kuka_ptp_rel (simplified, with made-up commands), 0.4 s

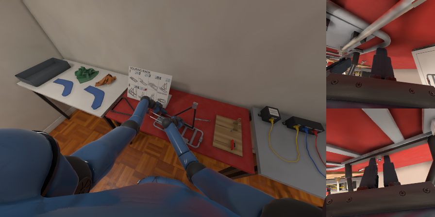R joints -34 19 71 -47 -80 81, 592 -67 34, 54 -50 -67, 68 73 1, 16. L joints 3 40 38 46 -75 -94, 669 88 28, 13 -69 -71, 98 18 1, 0. Torso joints 645. Base. Camera 103 12 805, 61 10 -78, 17 -99 0

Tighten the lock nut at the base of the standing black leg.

R: PTP_REL {A1 5.14, A2 -11.35, A3 15.49, A4 11.32, A5 18.64, A6 -29.01}
L: PTP_REL {A1 0.00, A2 0.12, A3 -0.25, A4 0.02, A5 0.08, A6 -0.09}
L: GRIP(0.2)
